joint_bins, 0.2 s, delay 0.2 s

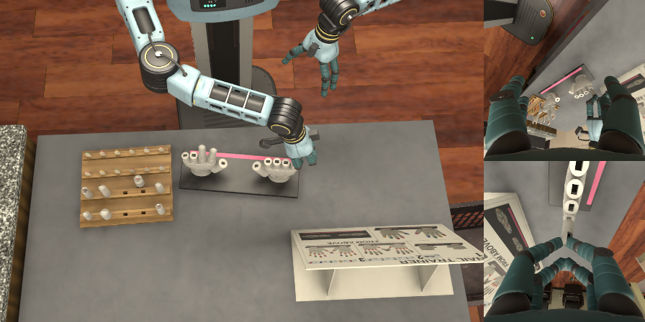R joints 93 -4 -95 60 -83 68 69, 530 139 178, 12 31 -94, -99 11 -9, 0, tips 18 -8 130, 19 7 130, -19 5 130, -19 -4 130. L joints 106 72 -83 139 107 -86 -76, 343 175 276, 15 -22 -96, 81 58 0, 112, tips 19 66 131, 19 -66 131, -19 -66 131, -19 66 131. Torso joints 718. Base. Camera 994 -103 1445, -35 6 -93, 16 99 0

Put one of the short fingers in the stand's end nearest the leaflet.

126 129 127 128 127 126 128 0 128 128 128 128 128 129 128 128 128 128 128 128 128 128 128 127 128 128 128 255 128 128 128 128 128 128 128 128 128 128 128 128 128 128 128 128
